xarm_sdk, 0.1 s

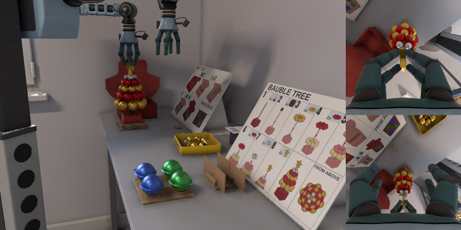R 500 -234 1111, 0 0 -100, -100 -9 0, 100, tips 19 -58 131, 19 58 131, -19 58 131, -19 -58 131. L 483 -41 1059, 0 0 -100, -99 -16 0, 9, tips 19 11 130, 19 -14 131, -19 -12 130, -19 14 130. Base. Camera -596 -904 1168, 83 49 -25, 51 -86 0
right.set_servo_cartesian([499.9, -233.6, 1111.3, 179.9, 0.2, -85.1])
right.set_gripper_position(760)
right.move_thumb(18.5, -58.3, 131.2)
right.move_index(18.6, 57.8, 131.1)
right.move_middle(-18.6, 57.5, 131.1)
right.move_ring(-18.6, -58.3, 131.1)
left.set_servo_cartesian([482.5, -41.2, 1059.3, -180.0, 0.1, -81.0])
left.set_gripper_position(72)
left.move_thumb(18.7, 11.2, 130.2)
left.move_index(18.6, -14.4, 131.1)
left.move_middle(-18.6, -11.6, 129.9)
left.move_ring(-18.6, 14.1, 130.2)
base.move(0.0, 0.0, 0.0)

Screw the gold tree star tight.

right.set_servo_cartesian([499.6, -233.5, 1111.4, 179.9, 0.2, -85.1])
right.set_gripper_position(762)
right.move_thumb(18.5, -57.5, 130.6)
right.move_index(18.6, 57.6, 130.9)
right.move_middle(-18.6, 57.7, 131.0)
right.move_ring(-18.6, -57.5, 130.6)
left.set_servo_cartesian([482.3, -40.8, 1068.4, -180.0, 0.1, -83.4])
left.set_gripper_position(128)
left.move_thumb(18.8, 15.8, 130.1)
left.move_index(18.6, -17.6, 130.9)
left.move_middle(-18.6, -15.0, 129.8)
left.move_ring(-18.6, 17.6, 130.1)
base.move(0.0, 0.1, 0.0)
